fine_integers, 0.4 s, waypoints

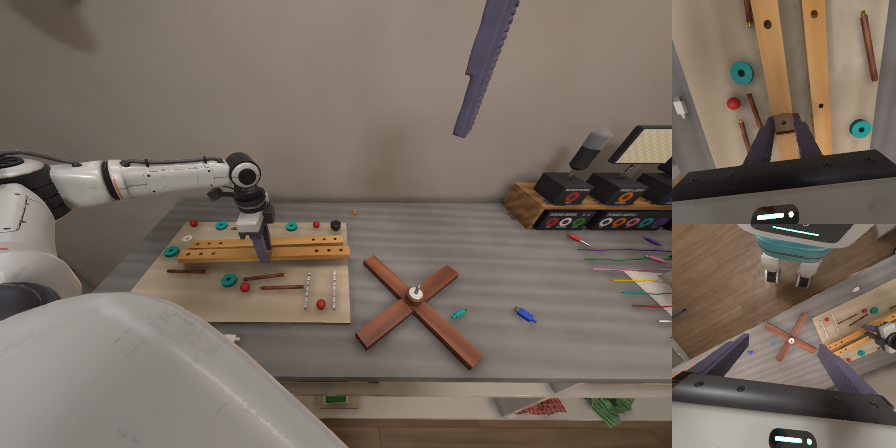R 372 8 474, 0 0 -100, 0 100 0, 128. L 377 465 53, 0 1 -100, 79 61 0, 33. Base. Head 36 40. Camera 139 50 530, 62 44 -64, 58 -81 0
37172,779,47417,-3,31412,-6,12800,37708,46467,5306,-13825,-28136,-88,3344,0,0,0,6199,7001

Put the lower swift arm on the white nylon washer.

37232,743,47393,-3,31416,4,12800,42165,32464,7524,-10954,-29368,-145,2344,10,1,4,6202,7002
